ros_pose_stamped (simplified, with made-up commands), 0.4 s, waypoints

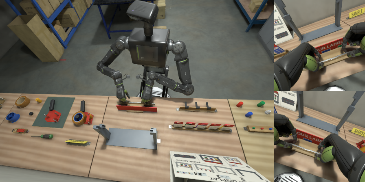R 381 -108 77, -2 38 -93, 99 12 3, 11, tips 14 28 125, 15 65 126, 6 44 75, -10 40 66, -21 39 60. L 362 5 76, 11 -36 -93, -98 -21 -3, 11, tips 14 -28 125, 15 -65 126, 6 -44 75, -10 -40 66, -21 -39 59. Base. Camera 854 229 1011, -50 -26 -83, -28 95 -13
right_pose: {position: {x: 0.3807, y: -0.1076, z: 0.0769}, orientation: {x: -0.649, y: -0.736, z: -0.139, w: 0.134}}
right_gripper: {position: 0.0113}
right_thumb: {thumb_x: 0.0144, thumb_y: 0.0279, thumb_z: 0.1246}
right_index: {index_x: 0.0151, index_y: 0.0649, index_z: 0.1255}
right_middle: {middle_x: 0.0064, middle_y: 0.0436, middle_z: 0.0747}
right_ring: {ring_x: -0.0100, ring_y: 0.0403, ring_z: 0.0664}
right_little: {little_x: -0.0215, little_y: 0.0394, little_z: 0.0600}
left_pose: {position: {x: 0.3620, y: 0.0052, z: 0.0764}, orientation: {x: 0.763, y: -0.618, z: 0.157, w: 0.109}}
left_gripper: {position: 0.0109}
left_thumb: {thumb_x: 0.0144, thumb_y: -0.0284, thumb_z: 0.1247}
left_index: {index_x: 0.0151, index_y: -0.0650, index_z: 0.1255}
left_middle: {middle_x: 0.0063, middle_y: -0.0437, middle_z: 0.0748}
left_ring: {ring_x: -0.0100, ring_y: -0.0399, ring_z: 0.0663}
left_little: {little_x: -0.0213, little_y: -0.0394, little_z: 0.0591}
base: {forward: 0.0000, left: 0.0000, turn_left: 0.000}

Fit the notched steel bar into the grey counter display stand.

right_pose: {position: {x: 0.3871, y: -0.1103, z: 0.0447}, orientation: {x: -0.646, y: -0.739, z: -0.139, w: 0.131}}
right_thumb: {thumb_x: 0.0145, thumb_y: 0.0279, thumb_z: 0.1247}
right_index: {index_x: 0.0151, index_y: 0.0649, index_z: 0.1250}
right_middle: {middle_x: 0.0063, middle_y: 0.0436, middle_z: 0.0747}
right_ring: {ring_x: -0.0100, ring_y: 0.0400, ring_z: 0.0666}
right_little: {little_x: -0.0213, little_y: 0.0394, little_z: 0.0601}
left_pose: {position: {x: 0.3670, y: 0.0047, z: 0.0451}, orientation: {x: 0.765, y: -0.615, z: 0.161, w: 0.108}}
left_thumb: {thumb_x: 0.0144, thumb_y: -0.0285, thumb_z: 0.1247}
left_index: {index_x: 0.0151, index_y: -0.0650, index_z: 0.1250}
left_middle: {middle_x: 0.0063, middle_y: -0.0436, middle_z: 0.0748}
left_ring: {ring_x: -0.0100, ring_y: -0.0399, ring_z: 0.0665}
left_little: {little_x: -0.0210, little_y: -0.0395, little_z: 0.0591}
base: {forward: -0.0001, left: 0.0000, turn_left: 0.000}
